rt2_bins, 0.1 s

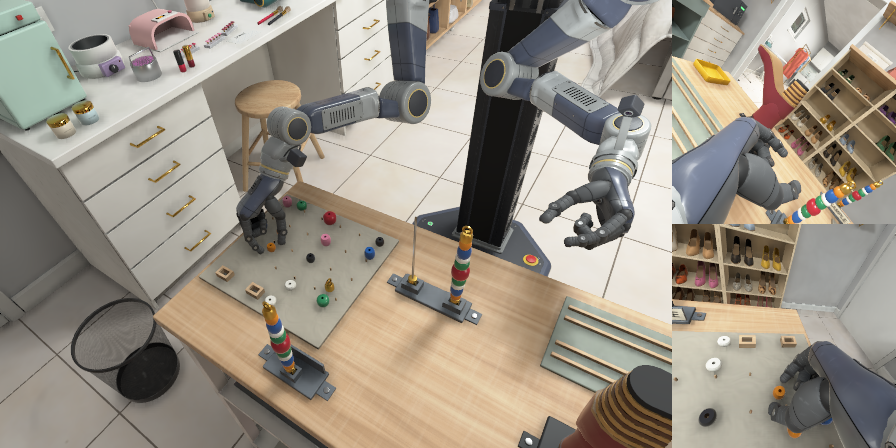R 618 -246 25, 19 32 -93, 87 -50 0, 17, tips 15 24 125, 15 69 125, 7 44 74, -10 41 66, -21 39 60. L 473 235 174, 78 -60 -18, -61 -79 0, 21, tips 16 -21 125, 15 -72 125, 7 -44 74, -10 -40 66, -22 -39 60. Base. Camera 992 237 652, -55 -45 -71, -55 83 -9

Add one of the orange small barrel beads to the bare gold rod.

0 128 128 128 128 128 128 222 128 132 128 128 124 128 128 128 128 128 128 128 128 128 128 128 128 128 128 128 128 198 128 128 128 128 128 128 128 128 128 128 128 128 128 128 128 128 128 128
